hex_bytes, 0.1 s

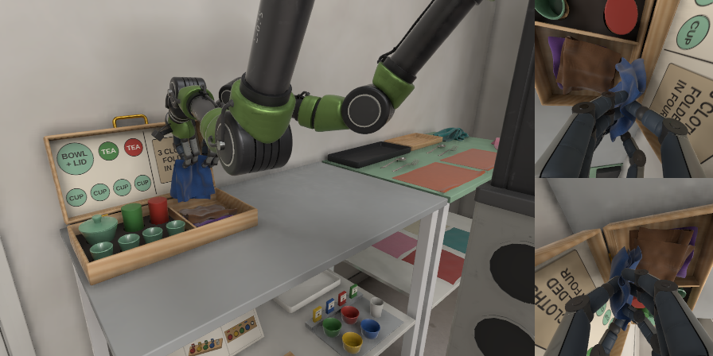R -185 279 976, -29 96 1, 53 17 -83, 0, tips 0 -9 146, 12 5 147, -12 7 148. L -235 268 940, 2 96 26, -68 -18 71, 0, tips 0 10 144, 12 -3 146, -12 -2 146. Base. Camera 1290, 0 32 95, 100 1 0

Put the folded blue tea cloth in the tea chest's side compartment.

81B826835800800800FFF8008008008008008008008008008027DC82E800800800FFF800800800800800800800800800800800800
